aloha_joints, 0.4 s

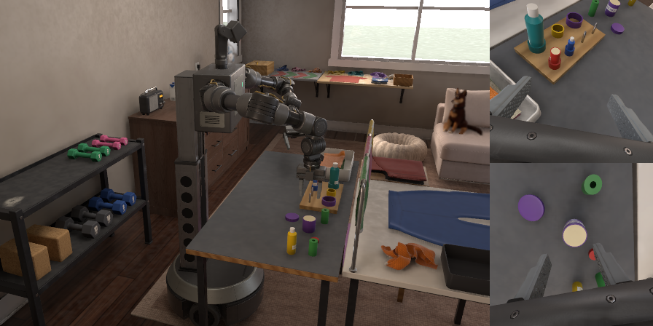R joints 102 52 -121 96 -67 5 52, 511 -426 162, 0 0 -100, 99 -14 0, 60. L joints 69 53 -99 130 -22 -23 75, 434 113 179, 32 -71 -63, -91 -41 0, 107. Torso joints 788. Base. Camera 524 -2008 906, -16 92 -36, 98 18 1
[1.212, 0.926, -1.723, 2.268, -0.387, -0.396, 1.303, 0.98, 1.772, 0.900, -2.115, 1.677, -1.174, 0.080, 0.901, 0.54, 0.788, 0.000, 0.000, 0.000]

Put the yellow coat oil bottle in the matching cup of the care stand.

[1.213, 0.926, -1.722, 2.268, -0.387, -0.397, 1.304, 0.98, 1.809, 1.074, -2.177, 1.578, -1.176, 0.104, 0.633, 0.54, 0.788, 0.000, 0.000, 0.000]
